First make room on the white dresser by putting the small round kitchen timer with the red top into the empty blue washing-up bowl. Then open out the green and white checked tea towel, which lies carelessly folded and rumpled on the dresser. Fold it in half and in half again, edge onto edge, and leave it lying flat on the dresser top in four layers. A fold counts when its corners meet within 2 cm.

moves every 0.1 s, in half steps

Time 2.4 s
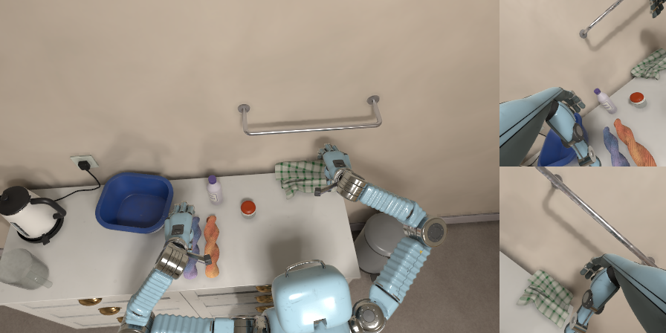C559 R560778412500600500492500600108t516523626i525655627m507655627r489656622l472656603e628767353 L445781360500600500507500400108t516477626i525345627m507345627r489344622l472344603e410791288

hold
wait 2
R500502500e503496497 L500502500e499498496
Re503492495 Le499496494
Re506488493 Le500496492
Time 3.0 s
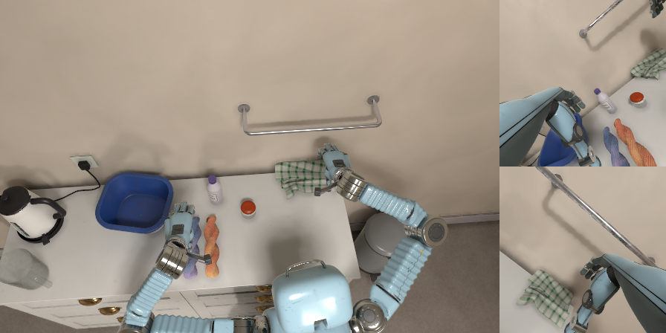C559 R560778412500600500492500600108t516523626i525655627m507655627r489656622l472656603e628766353 L445781360500600500507500400108t516477626i525345627m507345627r489344622l472344603e410790287

Re506488493 Le500496492
Re508486492 Le498492489
Re506486491 Le501496488
Re506482489 Le501494486
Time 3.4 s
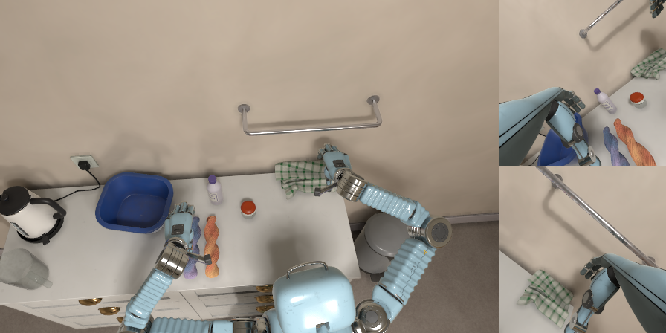C559 R560778412500600500492500600108t516523626i525655627m507655627r489656622l472656603e629763351 L445781360500600500507500400108t516477626i525345627m507345627r489344622l472344603e410789285

R502502500e506480489 Le501492486
Re507478487 Le502490482
Re506476489 Le502490482
Re506476489 Le502490482
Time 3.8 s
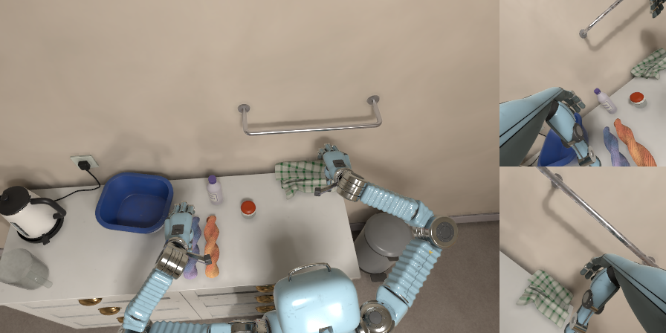C559 R560778412500600500492500600108t516523626i525655627m507655627r489656622l472656603e631758348 L445781360500600500507500400108t516477626i525345627m507345627r489344622l472344603e410787281

Re506478491 Le503492484
Re504476491 Le504490482
Re504476491 Le504488480
Re504478491 Le506488483
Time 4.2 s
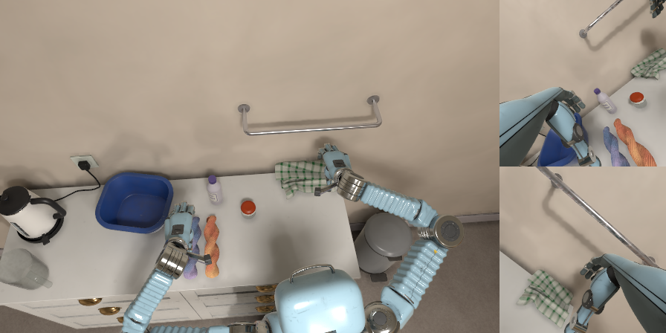C559 R560778412500600500493500600108t516523626i525655627m507655627r489656622l472656603e632753346 L445781360500600500507500400108t516477626i525345627m507345627r489344622l472344603e411784277

Re504476491 Le506488483
Re504476493 Le506488483
R500498498e504480493 Le506490483
Re501480494 Le507488485
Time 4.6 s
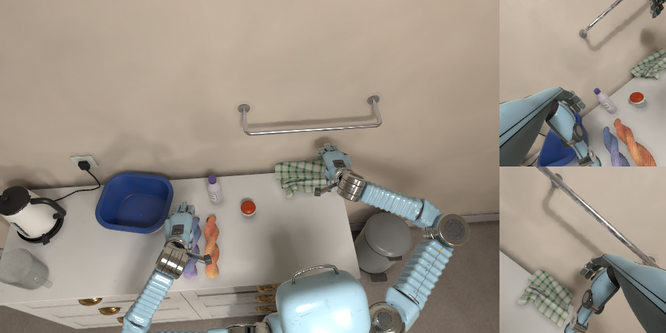C559 R560778412500600500492500600108t516523626i525655627m507655627r489656622l472656603e632748345 L445781360500600500507500400108t516477626i525345627m507345627r489344622l472344603e412782274

Re501478494 Le508488483
Re501478494 Le508486483
Re501480494 Le508486483
Re501480494 Le507488485
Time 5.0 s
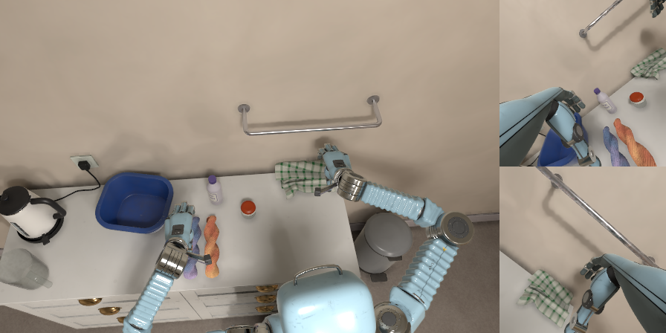C559 R560778412500600500493500600108t516523626i525655627m507655627r489656622l472656603e633743343 L445781360500600500507500400108t516477626i525345627m507345627r489344622l472344603e414779270

Re501482496 L500498500e509488486
Re501482496 Le509486486
R500498498e501484496 Le507490487
Re500490498 Le504494491
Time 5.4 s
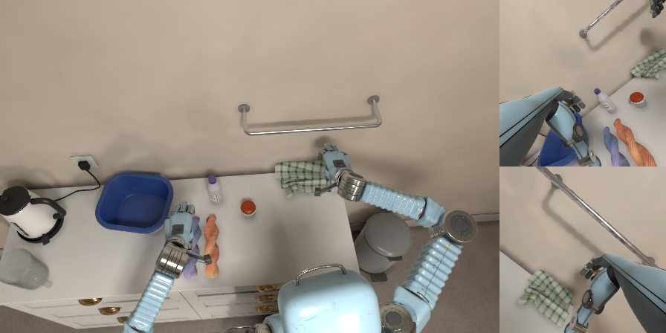C559 R560778412500600500492500600108t516523626i525655627m507655627r489656622l472656603e633739342 L445781360500600500507500400108t516477626i525345627m507345627r489344622l472344603e416776267

R500498500
Re500494498 Le502496498
L502496498
hold
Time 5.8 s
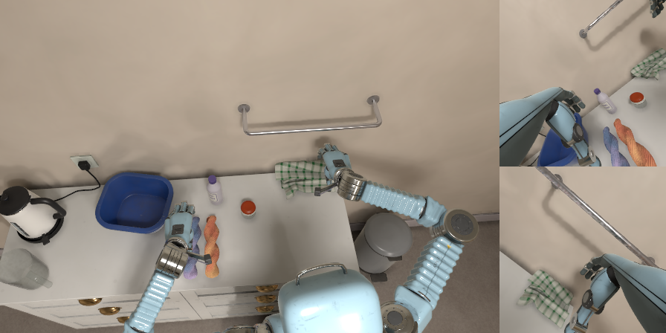C559 R560778412500600500492500600108t516523626i525655627m507655627r489656622l472656603e633738342 L445781360500600500507500400108t516477626i525345627m507345627r489344622l472344603e416775266

hold
hold
hold
R506504501502496500500 L507506506500502500500t500498500i500502500m500502500r500502500l500501501
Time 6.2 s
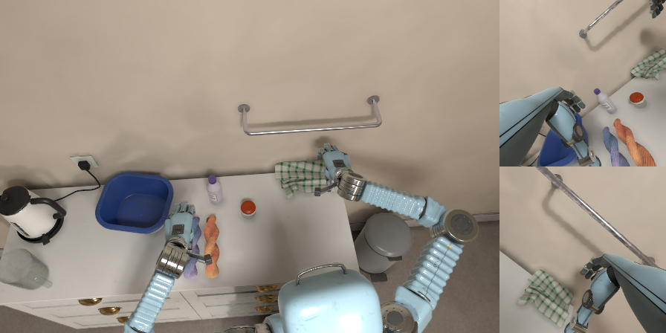C559 R560778411500600500492500600108t516523626i525655627m507655627r489656622l472656603e633738342 L445781360500600500507500400108t516477626i525345627m507345627r489344622l472344603e416775266

R509512504503492503500 L517518514500504500500t500492502i500512500m500512500r500512500l500508503
R519526508505484503500 L533534526500506500500t500490502i500512500r500512500l500509503
R526536510507478506500 L548546535500508500500t500489500i500511500m500511500r500511500l500506501
R532544513507472506500 L558556542502510500500l500504499
